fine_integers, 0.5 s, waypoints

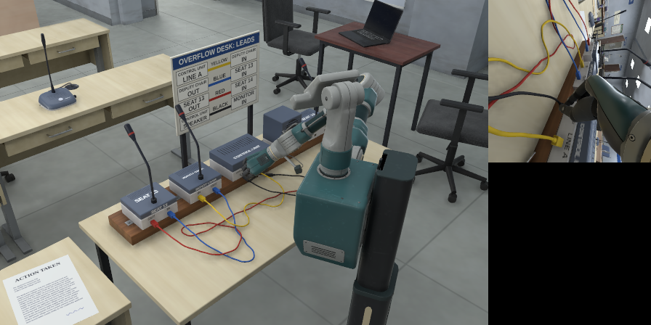R 441 -413 72, 55 -26 -79, 43 90 1, 0, tips 25 38 124, 17 49 125, 7 44 68, -10 41 61, -21 40 55. Base. Camera -131 993 1128, 32 -77 -55, -92 -39 0
44054,-41329,7153,5571,24357,-1800,0,2465,3842,12447,1694,4915,12480,650,4361,6824,-986,4145,6089,-2105,3984,5540,0,0,0

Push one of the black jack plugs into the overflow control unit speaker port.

44121,-41284,7109,5576,24351,-1788,0,1612,4688,12244,1859,4154,12282,653,4365,6773,-985,4141,5980,-2110,4084,5425,12,-17,-2
